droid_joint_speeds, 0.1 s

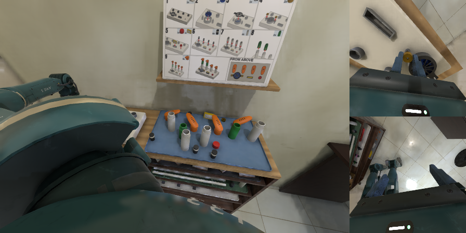R joints 90 92 -68 132 -75 106 -138, 282 -361 257, 0 0 -100, 0 -100 0, 110. L joints 92 126 -103 72 -88 79 -165, 38 741 94, 0 0 -100, -94 35 0, 25. Torso joints 415. Base. Head 49 41. Camera 84 64 531, 49 57 -66, 76 -65 0

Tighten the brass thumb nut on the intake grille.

[0.00, 0.00, 0.00, 0.00, 0.00, 0.00, 0.00, 0.00, -0.02, -0.02, 0.00, 0.00, -0.02, 0.00, -0.02, 0.64, 0.000, 0.000, 0.000, 0.00, 0.00, 0.00]
